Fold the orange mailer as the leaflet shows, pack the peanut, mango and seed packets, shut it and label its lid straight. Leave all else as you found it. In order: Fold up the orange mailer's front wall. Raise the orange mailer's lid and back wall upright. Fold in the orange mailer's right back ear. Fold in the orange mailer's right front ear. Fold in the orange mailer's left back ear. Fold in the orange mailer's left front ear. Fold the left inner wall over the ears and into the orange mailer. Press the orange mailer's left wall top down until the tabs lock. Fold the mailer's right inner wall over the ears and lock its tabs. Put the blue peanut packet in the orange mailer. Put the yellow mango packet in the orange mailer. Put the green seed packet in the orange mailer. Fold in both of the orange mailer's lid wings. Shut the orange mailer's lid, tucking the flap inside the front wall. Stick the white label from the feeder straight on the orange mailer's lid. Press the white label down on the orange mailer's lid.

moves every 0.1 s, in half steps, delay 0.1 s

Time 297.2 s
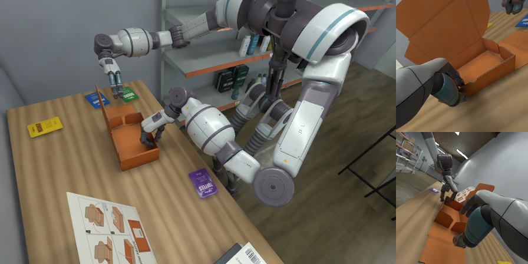C547 R425670452524585453533447422068t522514653i530602654m506603654e488641562 L473685398498600499588502548004t521455653i529430655m505430654e577641327

R494504508489482499500 Lt500496500i500505500m500505500
R495512505492486500500 Lt500499500i500503500m500501500
R499518502494488500500 L501500498t501490496i500506497m501502498
R500522500496492499500 L513500486500498500500t502480492i500512494m501505496
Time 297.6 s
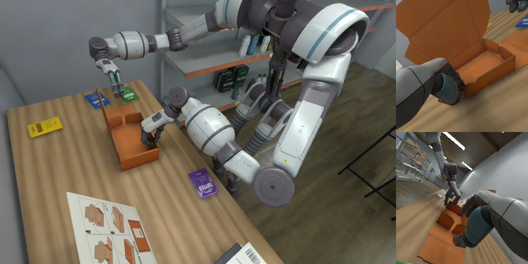C547 R424672453530581450541442430068t521514653i530602654m506603654e485643556 L473685398498600499588502548000t522453653i529434655m506433654e578641327

R500526500 L525500475500494500500t503473488i500516492m501508495
R499534498 L529500470502494499500t503475490i499516493
R501538498 L528500472500494500500m500509496
R501526498 L518500483500496500500
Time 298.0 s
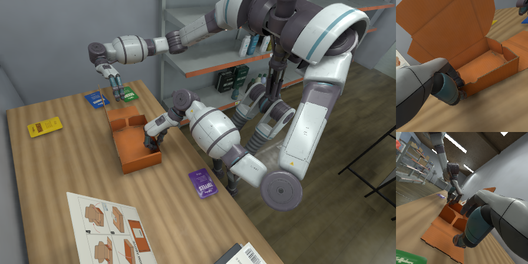C547 R424679453531581450542441431068t521514653i530602654m506603654e486645553 L479685392498600499586502552000t521451652i529434654m506433654e584640323

hold
hold
R499500502
hold
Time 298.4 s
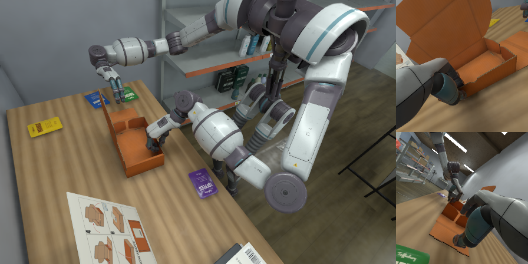C547 R424680453531581450542441431068t521514653i530602654m506603654e486646553 L479685391498600499585502552000t521451652i529434654m505433654e585641323

hold
R506518500500502500500e503500505 L495482495500502500500e492486492
R511538501 L488466493500504500500e486478487
R513546503500504500500 L483458490e484478488
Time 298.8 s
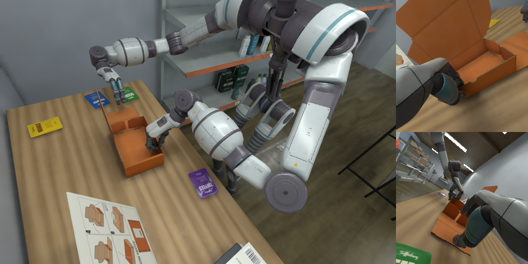C547 R425683453530581450542441430068t521514653i530602654m506603654e486646553 L479682391498600499586502551000t521451652i529434654m505433654e585640322

R514542498 L483460490500502500500e485482491
R515526488500502500500 L481458490e483482492
R520510474 L481460490
R520502466 L488476493
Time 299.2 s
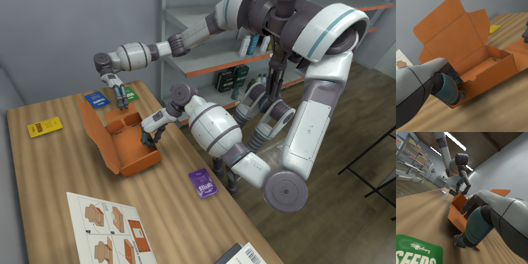C547 R428690451529581449540441430068t521514653i530602654m506603654e489648553 L475674389498600499587502550000t521450652i529433654m505433654e581635320

R519498468 L497494497
R513492478 L509516504
R508486490498500499500 L517532510
R504482493 L520542511
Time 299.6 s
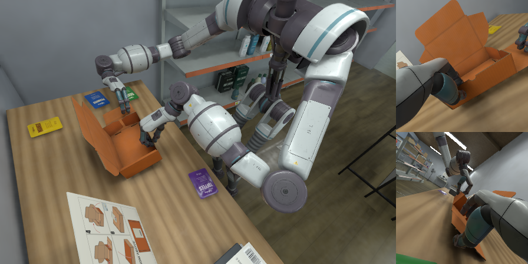C547 R431689446529581449540441430069t521513653i530602654m506603654e490650552 L475674389499600499587502550000t521450652i529433654m505433654e580635320

R504482493498500499500 L518544512e519516503
R504484493498500499500 L515544511e517512504
R504484493496500499500 L512542507e516514506
R504484493t500502500 L507528504
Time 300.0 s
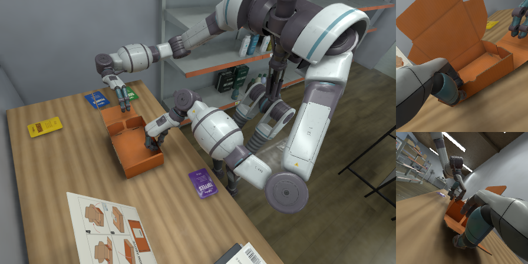C547 R432685444530579447540439431070t521512653i530602654m506603654e491650552 L479684391498600499587502550000t521451652i529433654m505433654e585639322

R506482492498500499500
R514464482t500502501
R523450469499500498500
R531444459505500503500t500503500
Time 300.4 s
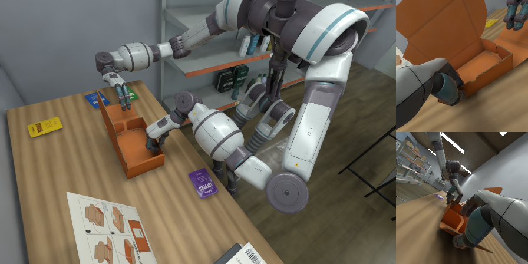C547 R435678440531579447539438432070t521512654i530602654m506603654e491650552 L479685391498600499587503550000t521451652i529433654m505434653e586639322

R535450452512500507500t500504500e484482510
R540454446520500511500
R543462441524500514500 Li500518492
R544470437525502516500t501503500
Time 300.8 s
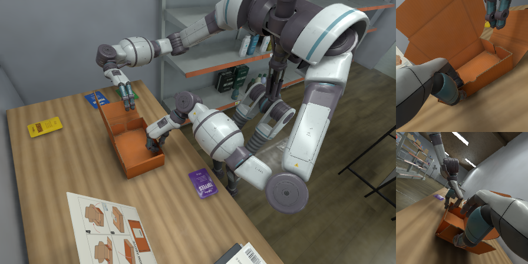C547 R443668429524588458544452424068t521514654i530602654m506603654e485645553 L479685391498600499587503550000t521451652i529433654m505434653e586640322

R544480437525502516500
R542490439527500516500
R533496450522500513500
R501504496502500501500 L500504500
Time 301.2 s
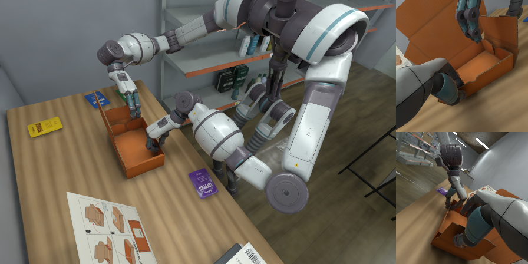C547 R450666418515596475548471417067t521514653i530602654m506603654e479642548 L479685391498600499587503550000t521451652i528433654m505434653e585640322

R469508547479500489500t501501500
R451512581468500481500
R447510590473500482500
R448504594488500493500t501500499e519480551
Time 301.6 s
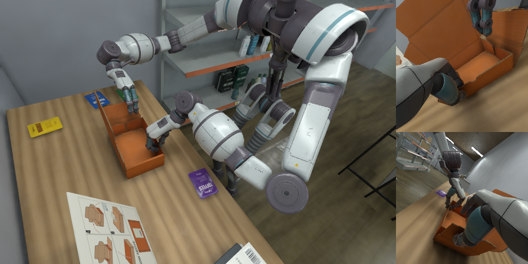C547 R444667428521590463545457422067t522515654i530602654m506603654e483643552 L479685391498600499587503550000t521451652i528433654m505434653e586640322

R451496597502500501500t500499499
R452496601510500506500t500499500
R452502601509500504500t499499500
R447510598
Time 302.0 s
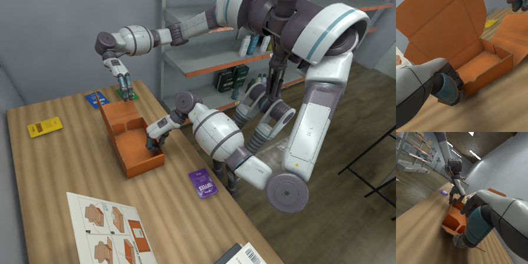C547 R433667451520591463545458421068t522514653i530602654m506603654e486635566 L479685391498600499587503550000t521451652i528433654m505434653e586639322

R447514590
R465512557e498480517
Re496488507
hold
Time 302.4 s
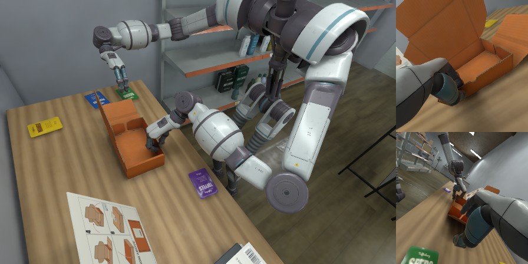C547 R426669464521591464545458421068t521514653i530602654m506602654e486631569 L479685391498600499587503550000t521451652i528433654m505434653e586639322

Lt502477490
R496506501
R482542501501496502500
R470576497500494500500
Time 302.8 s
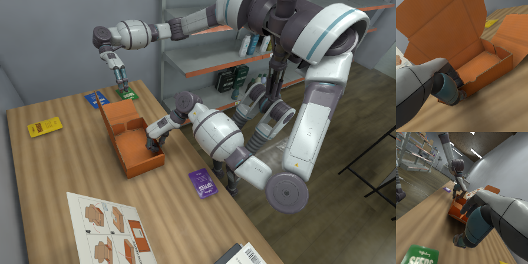C547 R426670464520591464545459421068t521514653i530602654m506603654e486632569 L479685391498600499587503550000t521451652i528434654m505434653e586640322

R482578486500494500500
R498558478
R514528474
R521504470
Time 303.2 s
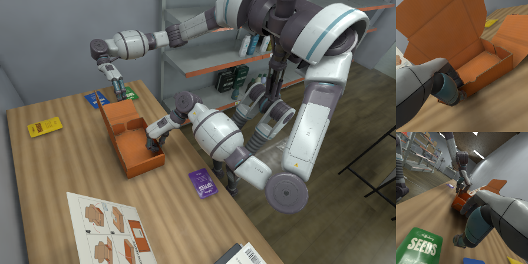C547 R423685461522591465548459423067t521514653i530602654m506601654e485638561 L479685391498600499586502550000t521451652i528434654m505434653e586640322

R527482462
R532470455504500501500m500506501e494494502
R534460450m501506501
R534458450505498503500m501505501
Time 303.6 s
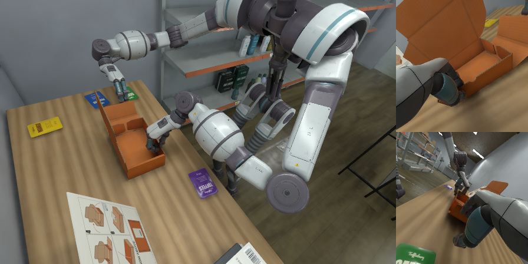C547 R428679453521591465548459422067t521514653i530602654m505601654e485639560 L480685391498600499586502550000t521451652i528434654m505434653e586639322

R536462447507498502500 Lt503476490m501506497
R535468445507500504500
R537474443507500504500
R537478443507500504500m500499500
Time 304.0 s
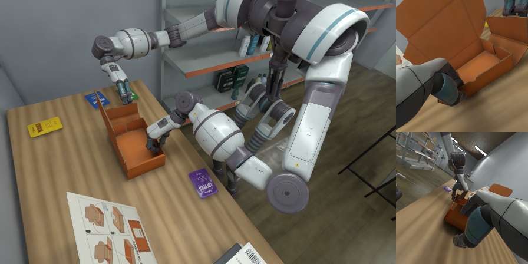C547 R435671442519593469549464421069t521514653i530602654m506605655e483638559 L480685391498600499586502550000t521451652i528434654m506434653e586640322

R539488442507500504500
R538494440510500506500m500498500
R536508441512500507500
R535518443513500509500m500499500
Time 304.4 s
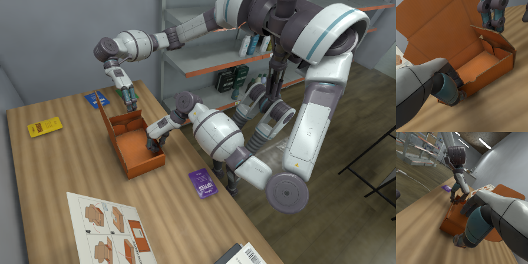C547 R443669430516596476550471418068t521514653i530602654m506603655e480639553 L480685391498600499586502550000t521451652i528434654m506434653e586640322

R531536451513500509500e488508468
R525548460513500511500
R516556473513500509500i500503501
R510554483512500507500
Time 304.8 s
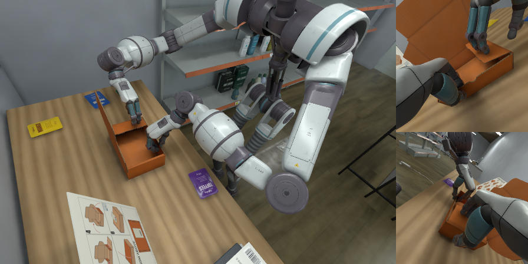C547 R449677420509599486552483416067t521514653i530601654m506601654e477641546 L480685391498600499586502550000t521451652i528434654m506434653e586640322

R503536495508500506500
Ri500499499
Rm499500500
R500500500
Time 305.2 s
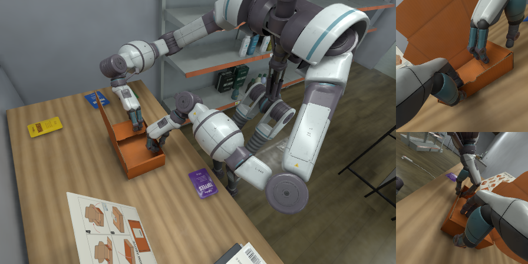C547 R449683419506599490552489416068t521514653i530602654m506603655e478643544 L480685391498600499586502550000t521451652i528434654m506434653e586640322

R499502498t500502501i500498501m500498500
R501502489502498501500t500505501i500495501m500495500
R504504483507498502500t500505500i500495500
R503504487510500506500t500504500i500495500m500495500
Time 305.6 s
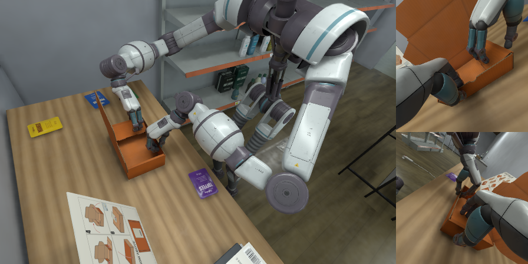C547 R450683418505600492553491416060t521518654i530598655m506599654e477643541 L479685391498600499586503550000t521451652i528434654m506434653e586640322

R497504497510500508500t500504500i500495500m500495500
R497506503510500508500i500495500m500495500
R495506505508500506500t500504500i500494500m500495500
R495508505505500503500t500504500i500494500m500495500
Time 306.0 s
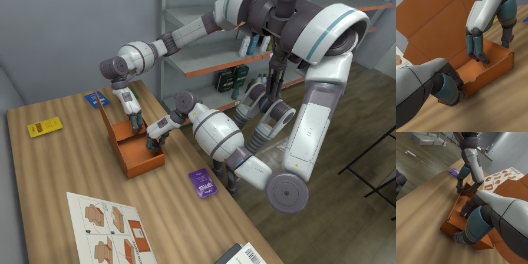C547 R450684418501600498554498416052t521521654i530593655m506595655e475642540 L479685391498600499586502550000t521451652i528434654m506434653e586640322

R495512505t500504500i500494500m500495500
R495514505t500505500i500500499m500500499
R496514507t500505500m500501500
R496514507t500505500i500501500
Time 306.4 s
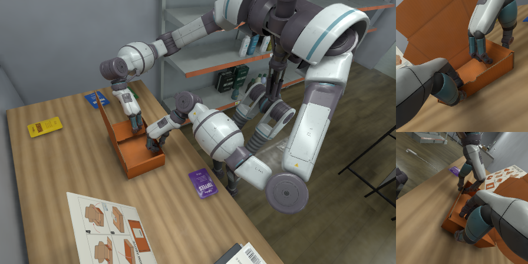C547 R449686419500600500553500416044t522528654i530591654m506593654e475642540 L479685391498600499586502550000t521451652i528434654m506434653e585640322

R496514507t500505499i500501500
R495512505t500505500
R495512505t500504500
R495512505t500503500
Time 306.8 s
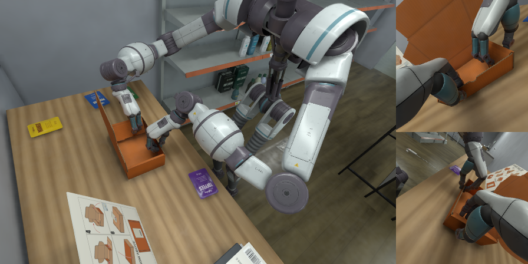C547 R448688420500600500553500415040t522533653i530592654m506594655e476642541 L479685391498600499586502550000t521451652i528434654m506434653e586640322

R495512505t499504500i500501501
R497512505
R497512505t500503500
R495510505t500503500i500499500
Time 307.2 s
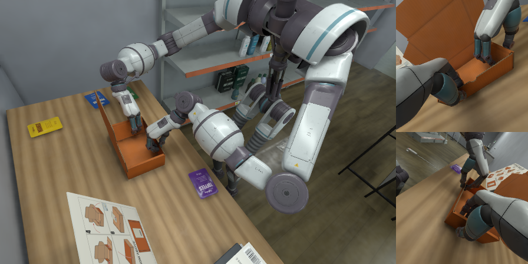C547 R447690421500600500553500416037t521537653i530594655m506594655e476643541 L479685391498600499586502550000t521451652i528434654m506434653e586640322

R495508505t500503500
R496506507t500503500
R495506505t500503500
R497504503t500503500
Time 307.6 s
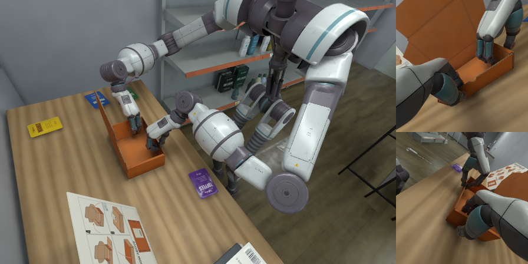C547 R446691422500600500554500416034t521540653i530594655m506594655e477643542 L479685391498600499586502550000t521451652i528434654m506434653e586640322

Rt500503500
R499500502498500499500t500503500
R499500502495500495500t500503500
R497500503492500494500t500503500
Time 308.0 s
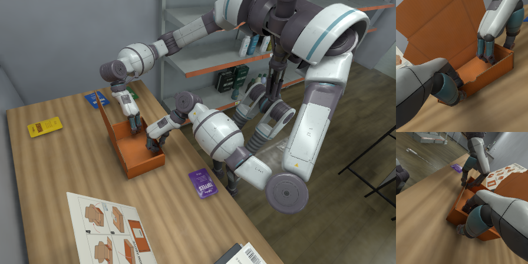C547 R446691423502600498553497416030t522544653i530594655m506594655e477643543 L479685391498600499586502550000t521451652i528434654m506434653e585640322

R497500503490500494500t500503500
R497500503490500494500t500503500
R499500502492500494500t500503500
R497500503492500494500t499503500
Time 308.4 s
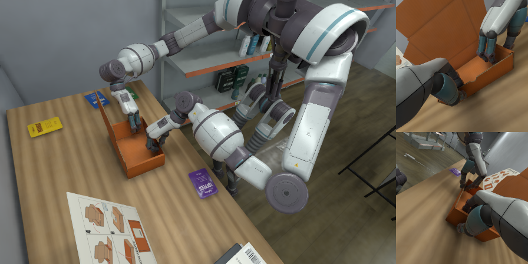C547 R446691423506599491553489416026t522548653i530595655m506595655e479644544 L479685391498600499587502550000t521451652i528434654m506434653e585640322

R497500503490500494500t499503499
R499500502491500496500t500503498i500495499m500497499
R499500502493500496500t502513495i500487498m500493498
R499500502492500494500t503522491i500481496m500490497
